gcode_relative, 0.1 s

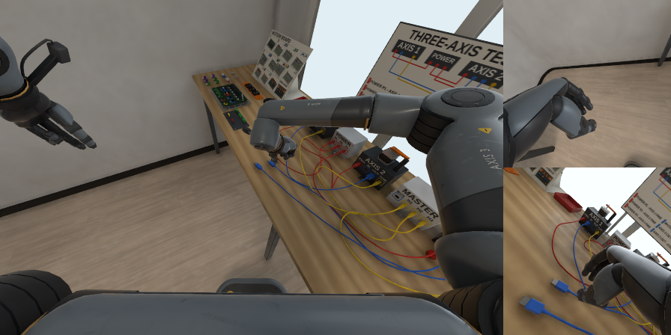R 565 -107 68, 5 -2 -100, 63 -78 5, 26, tips 17 25 123, 25 68 124, 6 68 124, -13 40 67. L 421 400 282, -1 -25 -97, -41 -88 23, 19, tips 17 -29 123, 25 -65 124, 6 -65 124, -13 -40 67. Base. Camera 125 0 557, 62 1 -78, 1 -100 0

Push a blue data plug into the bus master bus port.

T1 G91 G1 X5.3 Y6.2 Z-10.5 A0.0 B0.1 C-1.0 S26.3
T2 G91 G1 X0.0 Y0.0 Z0.0 A0.0 B0.0 C0.0 S18.5
